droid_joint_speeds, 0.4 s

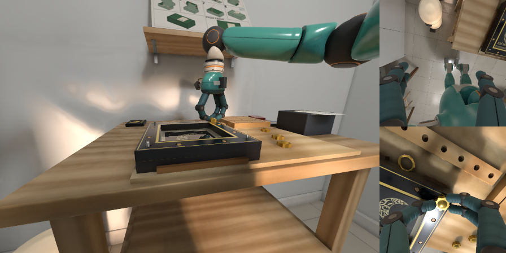R joints 94 71 -51 99 89 -100 121, 539 -257 850, 0 0 -100, 33 -94 0, 18, tips 0 -20 129, 12 13 131, -12 17 132. L joints 149 83 -76 120 -50 104 -15, 360 192 1069, 0 0 -100, 0 -100 0, 126, tips 0 75 145, 12 -74 147, -12 -74 147. Torso joints 352. Base. Camera 178 -35 925, 91 -36 -22, -37 -93 0

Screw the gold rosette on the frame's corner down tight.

[0.05, 0.05, 0.05, -0.01, 0.07, -0.08, -0.28, 0.75, 0.000, -0.024, 0.002, 0.000, 0.028, 0.002, 0.000, 0.026, 0.003, 0.00, 0.00, 0.00, -0.01, 0.00, 0.00, 0.00, 0.00, 0.000, 0.000, 0.000, 0.000, 0.000, 0.000, 0.000, 0.000, 0.000, 0.000, 0.000, 0.000, 0.000]
